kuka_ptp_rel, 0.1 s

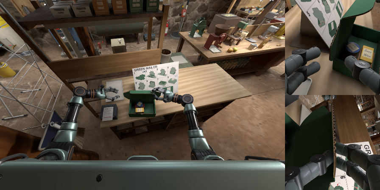R joints 7 7 91 81 -65 -54, 559 -76 1068, 45 87 -20, 42 0 91, 0, tips 0 -5 144, 12 10 146, -12 8 147. L joints 13 23 86 80 -75 20, 564 196 1048, 36 -81 -47, -91 -41 0, 34, tips 0 26 145, 12 -25 147, -12 -25 147. Torso joints 865. Base. Head 0 53. Camera 125 2 1619, 60 0 -80, 0 -100 0

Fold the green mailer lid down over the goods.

R: PTP_REL {A1 -0.66, A2 -0.28, A3 -1.15, A4 2.74, A5 1.28, A6 -6.67}
R: SET_middle({middle_x 0.0, middle_y -1.3, middle_z -0.9})
L: PTP_REL {A1 -0.05, A2 0.05, A3 0.04, A4 0.06, A5 0.02, A6 0.00}
L: GRIP(34.4)
